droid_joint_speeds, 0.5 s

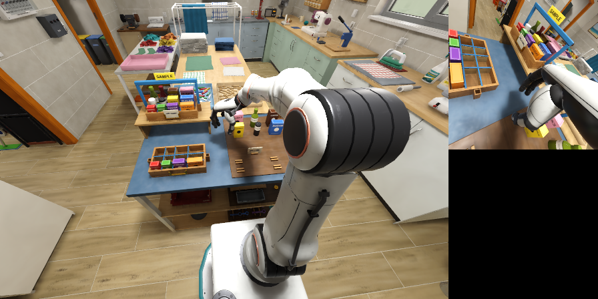R joints 3 7 109 27 50 -84, 613 86 157, 1 2 -100, 73 68 2, 65, tips 21 23 176, 33 110 178, 9 110 178, -14 57 94, -30 56 85. Torso joints 484. Base. Camera 18 148 686, 64 -7 -76, -11 -99 0

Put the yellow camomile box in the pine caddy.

[0.19, 0.40, -0.53, -0.23, 0.80, -0.92, 0.52, 0.000, 0.000, 0.000, 0.000, 0.000, 0.000, 0.000, 0.000, 0.000, 0.000, 0.000, 0.000, 0.000, 0.000, 0.000, 0.000, 0.000, 0.000, 0.000]
